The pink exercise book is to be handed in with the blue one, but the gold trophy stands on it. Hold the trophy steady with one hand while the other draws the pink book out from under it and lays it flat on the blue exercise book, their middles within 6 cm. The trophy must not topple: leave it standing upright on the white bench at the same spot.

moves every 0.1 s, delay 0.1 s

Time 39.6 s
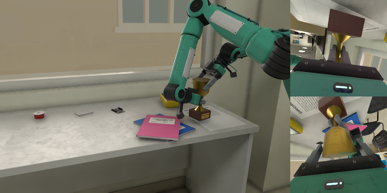C517 R561574525435574484523500403110e679522575 L568593528571537559436500577016e559489523

R504497500
R509492501
R516483503
R523475504
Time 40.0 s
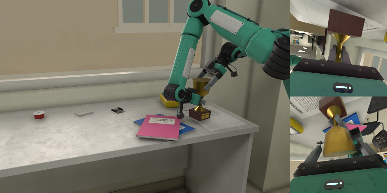C517 R562573526434574485523500403110e681521576 L568593528571537559436500577016e559489523

R527470505 L501496499
R528468506 L501494499
R525472505 L499492499
R518480503 L496489498500499500500
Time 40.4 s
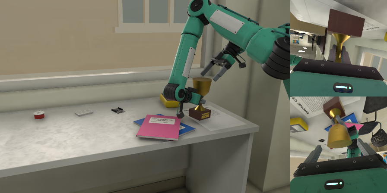C517 R574559528434574485523500403110e693512581 L568592528571537559436500577016e560487522

R510489501 L487489497500496500500
R504495500 L476491494500493500500
L466495492500490500500
L460497491501488500500
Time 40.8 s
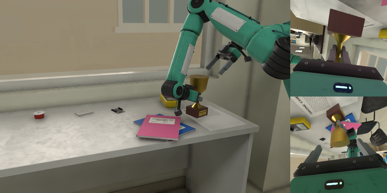C517 R577555529434574484523500403110e695511581 L562589527568538563432500574016e558485520

L458498491501488500500
R502499499 L458498490500488500500
L458498490500487500500
L457498490500487501500
